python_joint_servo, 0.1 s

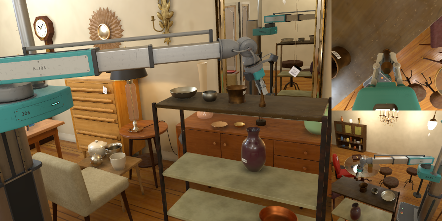R joints -34 181 228 6 -69 -17, 833 555 80, 24 28 -93, 77 -64 1, 13. Torso joints 891. Camera 1148 -630 385, -53 80 -29, 85 53 -9
arm.servo_j([-0.597, 0.181, 0.228, 0.104, -1.202, -0.297])
arm.gripper.move(0.013)
torso.move(0.891)

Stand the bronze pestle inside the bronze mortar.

arm.gripper.move(0.000)
torso.move(0.920)
